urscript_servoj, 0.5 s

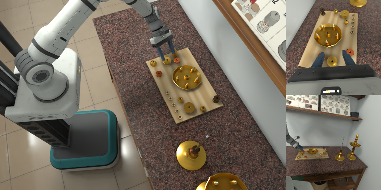R joints -33 56 91 -57 53 -45, 630 197 98, 35 -57 -74, -85 -53 1, 60. Torso joints 605. Base. Camera 456 -515 1060, 2 45 -89, 100 -8 -2
servoj([-0.5833, 0.9698, 1.5815, -0.9993, 0.9226, -0.7871])
rq_move(116)
set_torso([0.605])
set_base([0.000, 0.000, 0.0000])

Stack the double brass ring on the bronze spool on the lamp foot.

servoj([-0.6008, 1.0152, 1.5769, -1.0577, 0.8717, -0.7612])
